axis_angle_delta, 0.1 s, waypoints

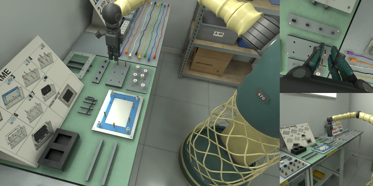R 670 -517 939, 0 0 -100, -54 -84 0, 22. Base. Camera 843 234 1568, -26 -57 -77, -94 34 6

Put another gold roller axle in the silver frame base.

position: 0.0 -0.1 -0.9; rotation: -0.08 -0.92 0.39 0.5
base: 0.0 0.0 0.0
